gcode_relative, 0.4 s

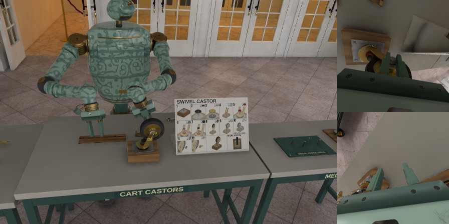R 537 -192 146, 40 9 -91, -53 -79 -31, 50. L 531 81 165, 7 37 -93, 11 92 37, 15. Base. Camera 1624 -204 902, -82 28 -50, 29 95 6

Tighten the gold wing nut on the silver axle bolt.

T1 G91 G1 X1.8 Y-29.7 Z-7.3 A-18.5 B2.5 C11.9 S49.6
T2 G91 G1 X-0.4 Y-0.3 Z-0.2 A0.0 B0.0 C0.0 S0.0
